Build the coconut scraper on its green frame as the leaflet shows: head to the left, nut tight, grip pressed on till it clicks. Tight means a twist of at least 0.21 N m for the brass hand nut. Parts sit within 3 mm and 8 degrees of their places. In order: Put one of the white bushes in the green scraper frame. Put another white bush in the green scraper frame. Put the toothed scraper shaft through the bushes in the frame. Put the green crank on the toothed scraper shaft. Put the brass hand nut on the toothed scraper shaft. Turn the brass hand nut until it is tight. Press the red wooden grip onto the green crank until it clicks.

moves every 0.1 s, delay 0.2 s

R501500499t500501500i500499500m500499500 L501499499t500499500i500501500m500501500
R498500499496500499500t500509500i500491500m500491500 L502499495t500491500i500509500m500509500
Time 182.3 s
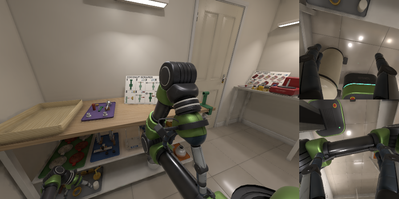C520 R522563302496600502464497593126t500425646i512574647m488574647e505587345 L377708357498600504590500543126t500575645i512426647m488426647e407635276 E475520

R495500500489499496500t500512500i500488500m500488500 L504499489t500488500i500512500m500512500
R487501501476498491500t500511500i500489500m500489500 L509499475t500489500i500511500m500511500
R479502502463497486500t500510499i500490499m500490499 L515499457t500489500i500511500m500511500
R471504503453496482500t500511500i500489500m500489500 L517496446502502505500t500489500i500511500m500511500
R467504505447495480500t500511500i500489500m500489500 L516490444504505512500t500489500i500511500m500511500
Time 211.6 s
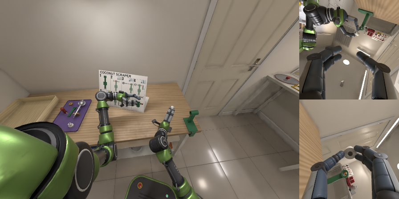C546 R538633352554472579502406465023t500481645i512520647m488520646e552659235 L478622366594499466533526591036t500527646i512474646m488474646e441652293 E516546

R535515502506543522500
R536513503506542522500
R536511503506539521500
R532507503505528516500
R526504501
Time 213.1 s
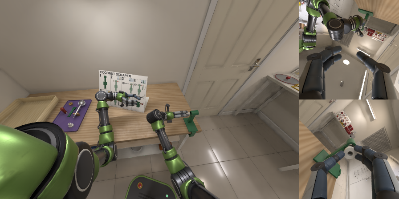C546 R562641353599498514505413451023t500481645i512520647m488520646e541652261 L478622366594499466533526591036t500527646i512474646m488474646e441652292 E516546

R513499500
R515499501t500511497i500489496
R514499501
R513499500
hold
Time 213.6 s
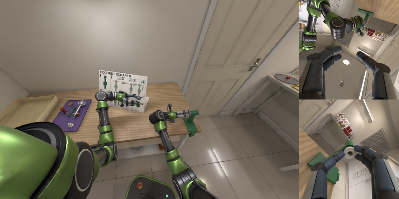C546 R567641353599496515504413451023t500480645i512520646m488520646e543653259 L478622366594499466533526591036t500527646i512474646m488474646e441652292 E516546

hold
R503500499
hold
hold
R503500499501500500500t500506498i500495498m500495498 L499499499500495507500t500508499i500492500m500492500
Rt500499500i500499500m500499500 L493500500500490514500m500491500
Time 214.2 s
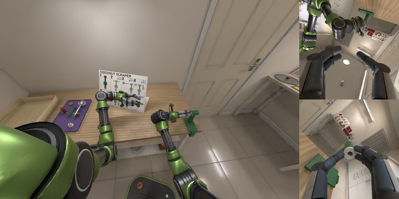C546 R568641354599496515504413451023t500480645i512520646m488520646e544653259 L478622366594499466533526591036t500527646i512474646m488474646e441652292 E516546

Rt500498500i500501500m500501500 L477502501500483524500t500507500i500493500
R501499499499501500500t500497500i500502500m500502500 L460505503499477530500t500503500
R496500498t500496500i500504500m500504500 L442509503498474533500
R487499497499500499500t500492500i500508500m500508500 L429512502497473532500
R470497495500498499500t500484500i500517500m500516500 L422513498497474529500
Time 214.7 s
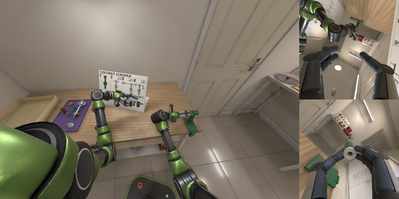C546 R568641354599496514504413451028t500478645i512522646m488522647e544653260 L470624367596523485507532594052t500535645i512466646m488466646e438652291 E516546

R455492494499494497500t500483500i500517500m500516500 L419513495496475526500
R450487493498484491500i500512500 L419512492495476524500
R453482494496473485500 L419512490494477522500
R459480495495465480500 L420512488493478521500
R464478496495461478500 L421511486493479521500
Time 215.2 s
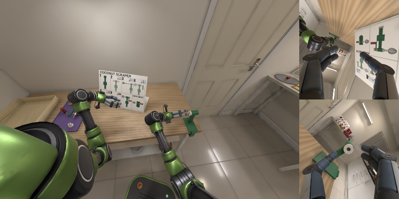C546 R554638352597491524503412453064t500459645i512540647m488539647e541653256 L438631367580558515461532587053t500536645i512466646m488466646e431651289 E516546

R466478497495459478500 L421511484492479520500
R467479498495459478500 L421511483491479519500
R468480498496458478500 L421512481489478518500
R469482498497458478500 L422512479488478518500
R470483498497458479500 L422511477487478519500
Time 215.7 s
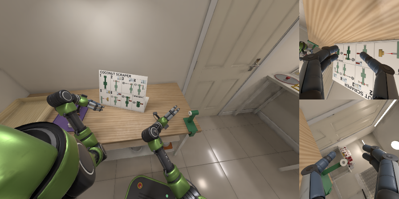C546 R539630353564470571501408461066t500458645i512541647m488541647e550659237 L405636362555579528430525567053t500536645i512466646m488466646e423650289 E516546

R472485499497458479500 L423511476485479519500
R473487499498458479500 L424512475483478520500
R475489500498458479500 L426514474481478520500
R477490500499459480500 L430518473477477522500
R480491500499459480500 L437521474475478522500
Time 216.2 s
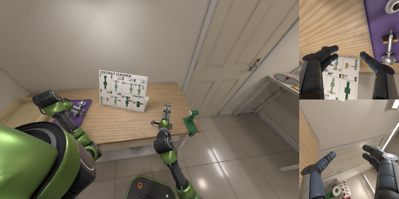C546 R525624354504464593495407465066t500458645i512541647m488541647e559660223 L373641353525594523409515538053t500536645i512466646m488466646e417647290 E516546

R481493500500459480500 L455522480480484516500
R483494501500458480500 L474520488
R484495501501458479500 L489513494
R486496500501457479500 L497507497
R489496500502457478500
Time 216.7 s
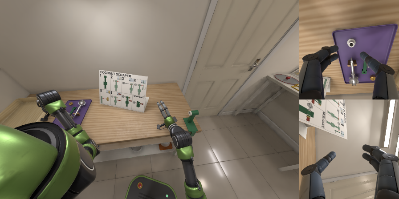C546 R515622355445474580489408462066t500458645i512541647m488541647e557660230 L352650345501600501401501513053t500536645i512466646m488466646e417646292 E516546

R493497500501458478500
R497497500501464481500
R499497500501472485500
R500498499501483491500
hold
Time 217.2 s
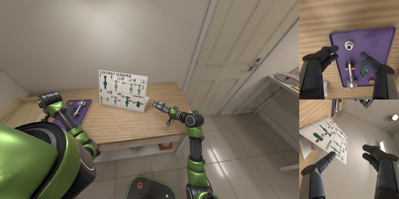C546 R510622354406497534486412454066t500458645i512541647m488541647e558655254 L351651344500600501401500513053t500536645i512466646m488466646e417646291 E516546

R501499498
hold
hold
hold
L500510501500500501500t500495500i500505500m500505500
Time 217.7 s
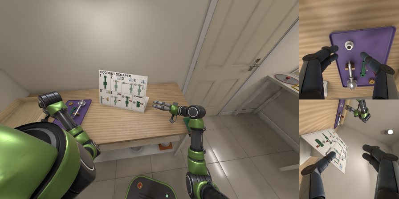C546 R510621354404500527486413452066t500458645i512541647m488541647e559654258 L351651344500600501401500513053t500536645i512466646m488466646e417646291 E516546

L499521502
L499527501t500495500m500505500
L500526501t500495500i500505500m500505500
L500523500t500495500i500505500m500505500
L501520499t500495500i500505500m500505500
L500513499t500495500i500505500m500505500
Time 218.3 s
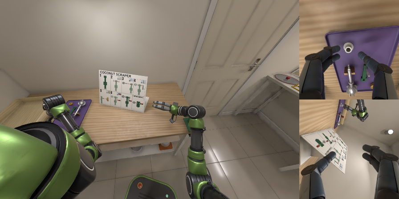C546 R510622354404500527486413452066t500458645i512541647m488541647e559654258 L351659345500600500401500513040t500529645i512472646m488472646e420648289 E516546

Lt500495500i500505500m500505500
Lt500495500i500504500m500505500
Lt500495500i500504500m500505500
Lt500495500i500504500m500505500
L501499499t500495500i500504500m500505500
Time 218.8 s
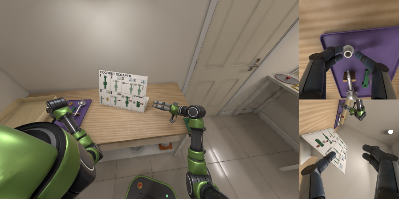C546 R510622354404500527486413452066t500458645i512541647m488541647e559654258 L351664345500600500401500513026t500521645i512479646m488479646e421649288 E516546

Lt500495500i500504500m500505500
L501498499t500495500i500504500m500505500
L501494499t500495500i500504500m500505500
L501488499t500501500i500499500m500505500
L501478499t500498499i500502499m500502499
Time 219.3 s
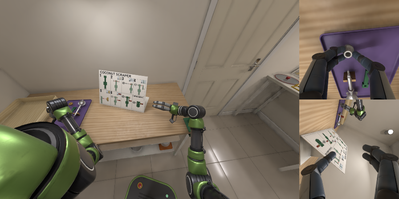C546 R510622354404500527486413452066t500458645i512541647m488541647e559654258 L351664345500600500401500513013t500515646i512483647m488486647e421649288 E516546

L500471499t500494497i500505498m500503498
L500471499t500490496i500507498m500505498
L500476498t500492497i500505498m500504498
L501485498t500494498
Lm500505498
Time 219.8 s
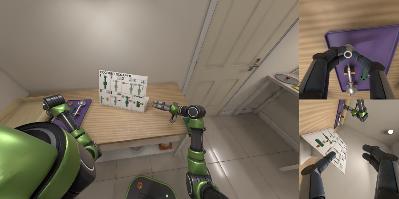C546 R510622354404500527486413452066t500458645i512541647m488541647e559654258 L351654345499600501401499513011t500513645i512484646m488487647e418647291 E516546

Lt500494498
hold
Li500506499
Lt500493498m500506498
R501499500497500503500 L502496499i500506498
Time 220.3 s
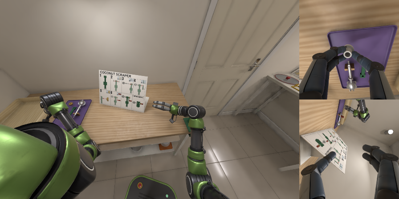C546 R510622354404500527486413452066t500458645i512541647m488541647e559654258 L351653345500600501401500513011t500513645i512484646m488487646e417646291 E516546

R501497501492501508500 L505492499
R502494502484501516500 L518491500504502496500t500493497i500507497
R504489503476502523500 L538496501511506488500
R506484503470503527500 L557502500516511480500t500492497
R509480502466504527500 L571507499519514475500m500507498
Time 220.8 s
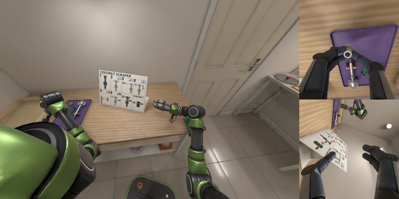C546 R511620355405491529498406465066t500458645i512541647m488541647e559654259 L356651346504600504401503515010t500513645i512484646m488487646e418647291 E516546

R512479500464504526500 L578509497518516474500
R515480499462504525500 L582509497516516475500t500492497
R517482497461504524500 L583507496513516476500m500507497
R520485495460505523500 L583506496511515478500
R522488493459505522500 L583504495509515479500
